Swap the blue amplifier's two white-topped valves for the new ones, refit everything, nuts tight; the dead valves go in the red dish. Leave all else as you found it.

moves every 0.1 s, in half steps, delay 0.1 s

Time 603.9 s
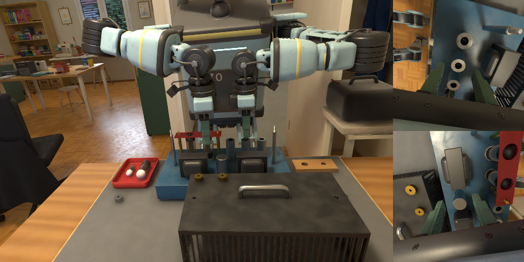C524 R505583404500600500500500600050e436511434 L535590428500600500488500401050e611534417

R529520407498488501500e564530479
R524518417498490501500
R519512437498494499500
R512508460498496499500
R506504479
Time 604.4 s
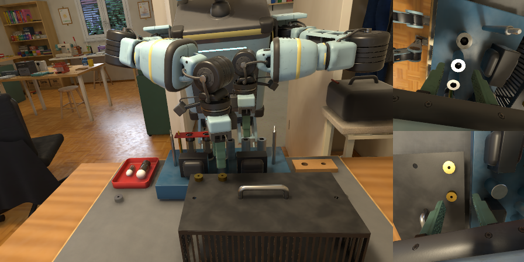C524 R512586381500600501491499600050e452519428 L535590428500600500488500401050e611533417

hold
R500502500
hold
hold
R500504500500500500486
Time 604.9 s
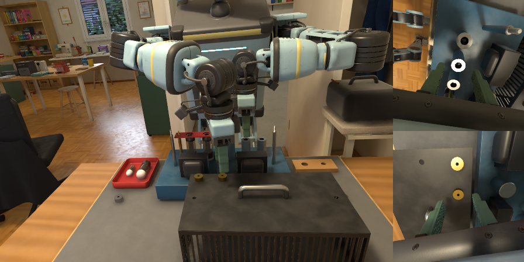C524 R512587379500600500490500599050e454520428 L535590428500600500488500401050e611533417

R500520500
R500540500
R500548500
R498542499e505518497
R498526499
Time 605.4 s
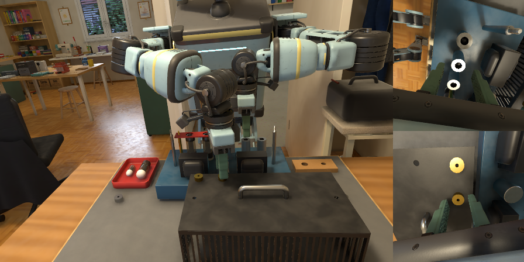C524 R512594379500600500490500599036e454524428 L535590428500600500488500401050e611533417

R500508500
hold
hold
R500500500500500500464
hold
hold
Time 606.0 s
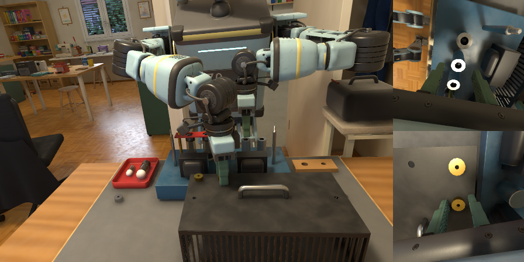C524 R512597379500600500490500599029e455525427 L535590428500600500488500401050e611533417

hold
R500490500 L505490497
R499472502 L514474494
R500452515500494500500 L531454486
R501442534500484500500 L552438480
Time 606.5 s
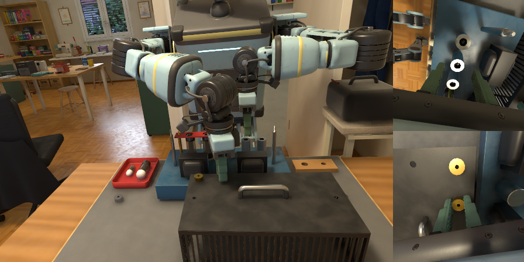C524 R512596379500600500490500599020e454524428 L536588428500600500488500401050e613532417

R502450544500458500500e471466508 L572438473
R502468542502424501500e477474508 L587456465
R500482548502400501500e476490505 L600478458
R502484559500392500500e471492506 L602494457
R499486568500392500500e466492509 L604502460
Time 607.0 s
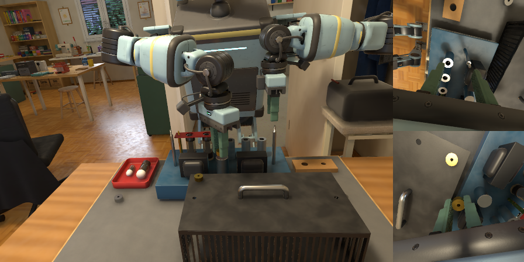C524 R512584389500600500442500581020e447517430 L556575419500600499488499401050e633526426

R499484573500392500500e471494508 L606504458
R501486573500392500500e475496507 L602504459500500500500
R501486573500390500500e477492508 L597506460
R499486573502390501500e481492507 L583506466
R499484573502390501500e484496506 L561502476
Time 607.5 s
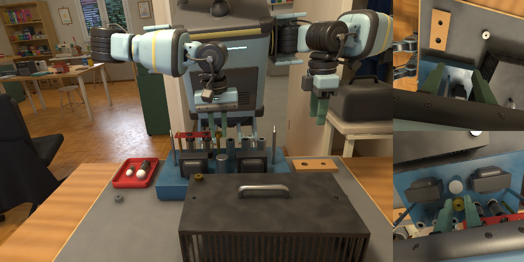C524 R513580408500600499400500494020e439515432 L583576407500600500488500401050e651528442

R500486571500394500500e488496505 L536500485
R501488569500400500500 L514500494
R500486556500416500500
R500492542502438501500
R501496525502462501500
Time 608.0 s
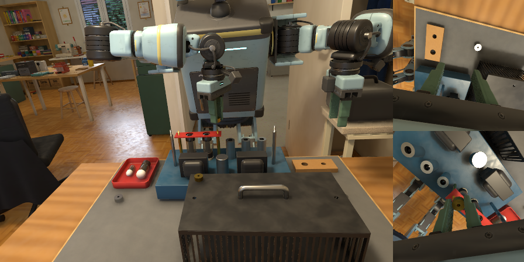C524 R513576426500600499445500417020e436514433 L592576404500600500488500401050e655529447

hold
hold
hold
R500516500
R500532500
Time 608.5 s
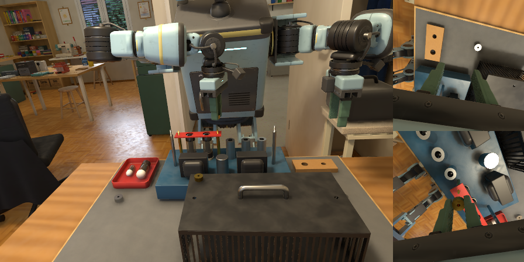C524 R513576430500600500460500409020e436515433 L592576404500600500488500401050e655529447

R500538500e503514497
R501536498
R500530500
R500524500
R500518500
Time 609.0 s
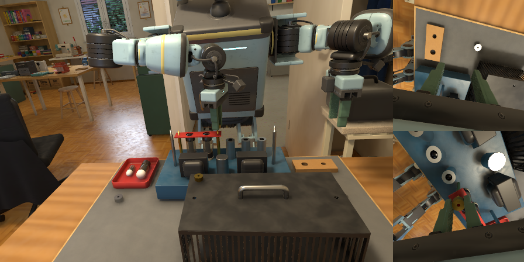C524 R513584429500600500459500409020e436519432 L592576404500600500488500401050e655528447

R500516500
R500510500
hold
hold
R500502500500546500500
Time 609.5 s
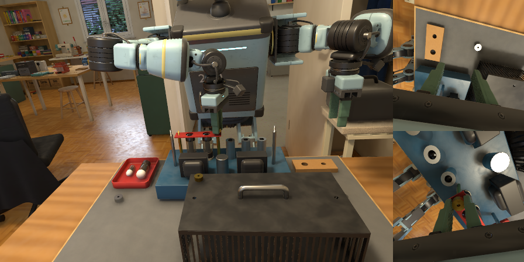C524 R513587430500600500459500409020e437521432 L592576404500600500488500401050e655528447

R500502500500594500500e502494501
R500502500500614500500
R500502500500616500500e502492501
R500502500500616500500
R500502500500616500500e502490501
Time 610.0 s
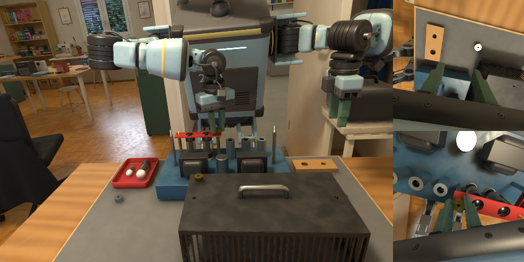C524 R513587429500600500404500471020e437520432 L592576404500600500488500401050e655528447

R500502500500616500500
R500502500500616500500
R500502500500616500500e502492501
R500502500502616501500
R502502501502616501500
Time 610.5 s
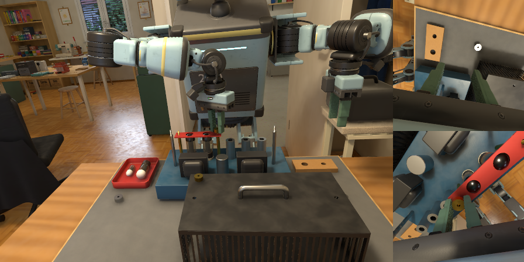C524 R513588429500600500429500570020e437518432 L592576404500600500488500401050e655528447

R502502501500616500500e500492500
R502502501501614498500
R502502499501614498500e504490501
R502502499500616500500
R502502499501616498500
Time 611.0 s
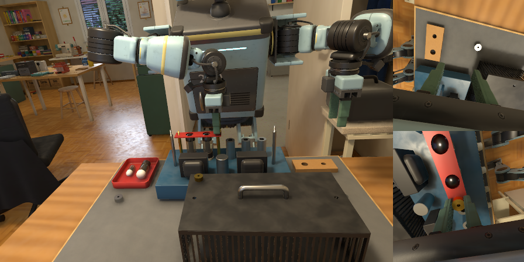C524 R513588430500600500526500596020e438515432 L592576404500600500488500401050e655529447

R502500499501616498500e499490502
R502500499500616500500
R501500498501616498500e501488502
R501500498501616498500
R501500498500616500500
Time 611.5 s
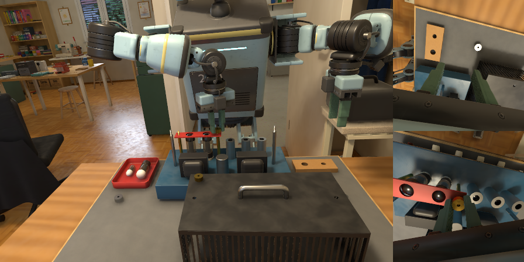C524 R513588430500600500597500523020e438513433 L592576404500600500488500401050e655528447

R501500498500614500500e504488501
R501500498500616500500
R501500498500616500500e503484503
R501500498500614500500
R501500498500608500500e501486502
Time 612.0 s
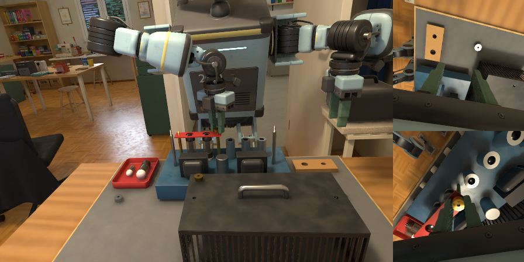C524 R513588430500600500567500426020e439510433 L592576404500600500488500401050e655528447

R501500498501568498500
R499500498500526500500
hold
hold
R499500498500490500510
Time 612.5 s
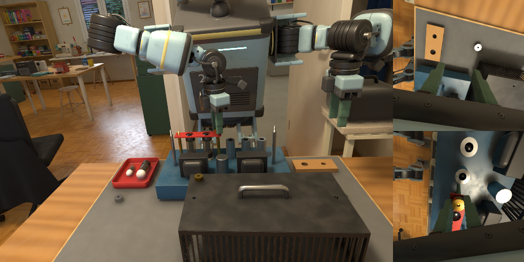C524 R513588430500600500532500405020e440508433 L592576404500600500488500401050e655528447

R501500498500476500509
R501500498500438500500e498502499
R500500500500400500500
R499500502500384500500
R499502502500380500500e495514496
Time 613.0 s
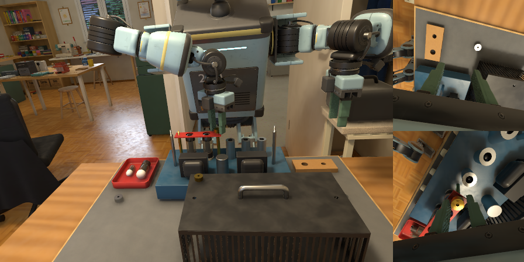C524 R513588429500600500576500435029e439509433 L592576404500600500488500401050e655528447

R500500500500380500500
R500500500500380500500
R500500500500380500500e496508499
R500500500500380500500
R500500500498382499500
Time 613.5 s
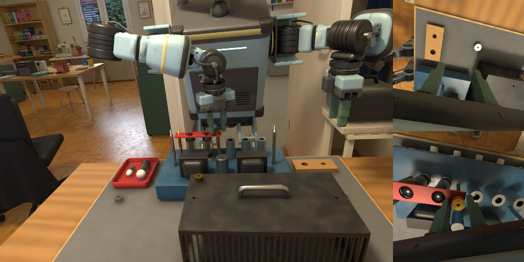C524 R513588430500600500592500539029e438513433 L592576404500600500488500401050e655528447

R500500500500382500500e496508499
R498500499500380500500
R500500500500380500500
R500500500500380500500e496510499 L500500500
R500500500498380499500
